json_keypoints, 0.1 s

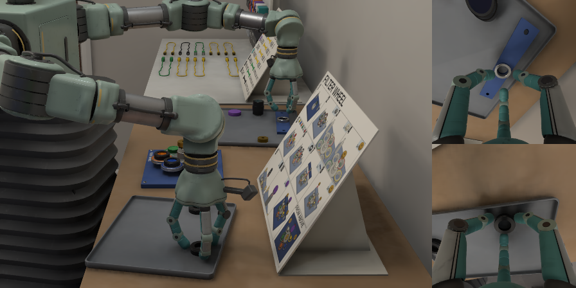R 539 -384 19, 0 0 -100, -61 -80 0, 42, tips 0 -29 147, 25 15 147, -25 15 147. L 621 422 58, 0 0 -100, 40 92 0, 37, tips 0 27 147, 23 -13 146, -22 -13 146. Base. Camera 753 -1381 573, -17 93 -33, 98 19 1
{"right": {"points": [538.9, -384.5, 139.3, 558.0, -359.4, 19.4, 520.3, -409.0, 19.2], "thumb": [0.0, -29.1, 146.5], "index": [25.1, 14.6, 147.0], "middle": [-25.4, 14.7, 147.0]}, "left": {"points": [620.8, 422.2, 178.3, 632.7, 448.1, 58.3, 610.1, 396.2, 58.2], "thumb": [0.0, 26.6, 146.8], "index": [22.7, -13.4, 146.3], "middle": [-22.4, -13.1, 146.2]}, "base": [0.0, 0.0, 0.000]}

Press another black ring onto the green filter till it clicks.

{"right": {"points": [539.1, -384.7, 137.9, 555.4, -363.1, 18.0, 523.2, -405.5, 17.8], "thumb": [0.0, -24.1, 146.5], "index": [20.3, 11.7, 146.9], "middle": [-20.3, 11.7, 147.0]}, "left": {"points": [621.2, 421.9, 178.0, 633.0, 447.9, 58.0, 610.3, 395.8, 58.0], "thumb": [0.0, 26.8, 146.9], "index": [22.3, -13.5, 146.4], "middle": [-22.1, -13.2, 146.1]}, "base": [0.2, 0.0, 0.000]}
